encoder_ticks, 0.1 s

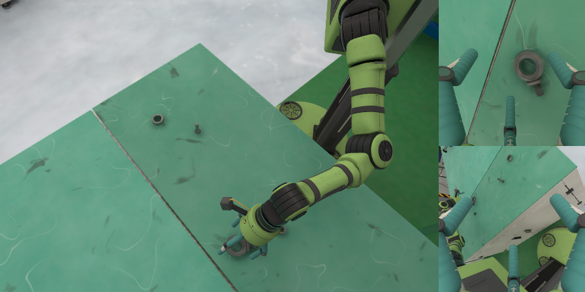R joints 78 52 -32 142 -85 77 53, 358 -58 353, 43 71 -56, 70 -66 -29, 102. L joints -33 57 62 80 -123 75 -28, 284 753 65, 39 35 -85, 26 -93 -26, 94. Torso joints 668. Camera 301 863 828, 10 -45 -89, -98 -22 0
2940,2642,1685,3664,1086,2926,2655,102,1675,2693,2751,2960,643,2899,1726,94,668

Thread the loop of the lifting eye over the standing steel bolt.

2940,2642,1685,3664,1085,2926,2655,102,1684,2697,2733,2942,643,2883,1722,94,668
